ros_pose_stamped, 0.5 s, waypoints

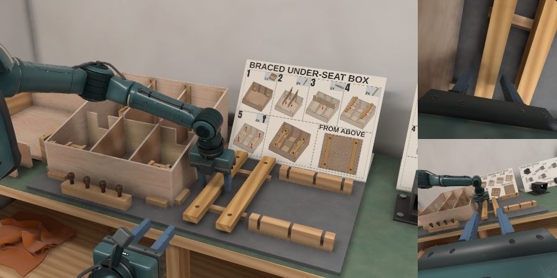R 385 -29 182, 58 82 0, 82 -58 0, 40. L 572 330 40, 15 20 -97, 82 -57 0, 60. Base. Camera 331 -756 723, 18 88 -44, 98 -20 1
right_pose: {position: {x: 0.3847, y: -0.0287, z: 0.1815}, orientation: {x: -0.630, y: -0.324, z: -0.626, w: 0.325}}
right_gripper: {position: 0.0396}
left_pose: {position: {x: 0.5724, y: 0.3304, z: 0.0400}, orientation: {x: -0.879, y: -0.459, z: -0.114, w: 0.057}}
left_gripper: {position: 0.0603}
base: {forward: 0.0000, left: 0.0000, turn_left: 0.000}

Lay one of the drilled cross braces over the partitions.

right_pose: {position: {x: 0.3846, y: -0.0287, z: 0.1815}, orientation: {x: -0.630, y: -0.324, z: -0.626, w: 0.325}}
left_pose: {position: {x: 0.5717, y: 0.3302, z: 0.0397}, orientation: {x: -0.879, y: -0.459, z: -0.114, w: 0.057}}
left_gripper: {position: 0.0203}
base: {forward: 0.0001, left: 0.0000, turn_left: 0.000}
